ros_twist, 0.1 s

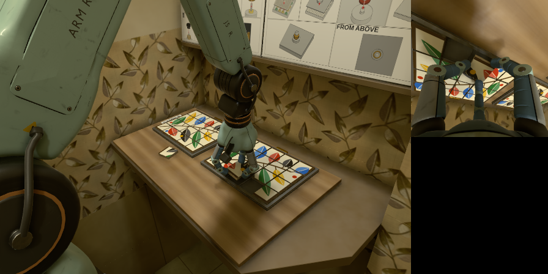R 435 -15 854, 11 9 -99, 33 94 12, 44, tips 0 -27 146, 28 15 146, -27 14 146. Base. Camera -68 -288 1294, 70 50 -51, 54 -84 -9

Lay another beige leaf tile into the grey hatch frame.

twist: {linear: {x: -0.006, y: 0.001, z: -0.008}, angular: {x: 0.00, y: 0.00, z: 0.00}}
gripper: {position: 0.029}
thumb: {thumb_x: 0.000, thumb_y: 0.000, thumb_z: 0.000}
index: {index_x: 0.000, index_y: 0.000, index_z: 0.000}
middle: {middle_x: 0.000, middle_y: 0.000, middle_z: 0.000}
cmd_vel: {linear: {x: 0.000, y: 0.000}, angular: {z: 0.00}}
